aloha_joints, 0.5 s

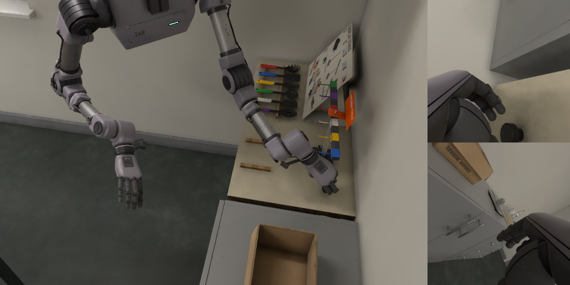R joints -30 15 125 155 42 -162, 368 -283 115, 34 -40 -85, 94 4 35, 96, tips 15 -12 123, 26 105 124, 5 106 125, -16 106 122, -40 102 103. L joints 30 -1 42 -39 -39 17, 634 344 46, -2 45 -89, -100 -4 0, 42, tips 15 -19 125, 23 -76 125, 5 -76 125, -11 -40 66, -27 -38 59. Torso joints 577. Base. Camera 1154 -419 1148, -60 35 -72, 51 86 -1
[0.518, -0.012, 0.734, -0.682, -0.684, 0.296, 0.44, 0.015, -0.019, 0.125, 0.023, -0.076, 0.125, 0.005, -0.076, 0.125, -0.011, -0.040, 0.066, -0.027, -0.038, 0.059, -0.522, 0.264, 2.183, 2.704, 0.735, -2.825, 1.00, 0.015, -0.012, 0.123, 0.026, 0.105, 0.124, 0.005, 0.106, 0.125, -0.016, 0.106, 0.122, -0.040, 0.102, 0.103, 0.577, 0.000, 0.000, 0.000]

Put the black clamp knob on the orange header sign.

[0.551, 0.012, 0.593, -0.743, -0.589, 0.390, 0.39, 0.015, -0.021, 0.125, 0.023, -0.073, 0.125, 0.005, -0.073, 0.125, -0.012, -0.041, 0.065, -0.027, -0.038, 0.059, -0.522, 0.264, 2.183, 2.705, 0.735, -2.825, 1.00, 0.015, -0.012, 0.123, 0.026, 0.105, 0.124, 0.005, 0.106, 0.125, -0.016, 0.106, 0.122, -0.040, 0.102, 0.103, 0.577, 0.000, 0.000, 0.000]
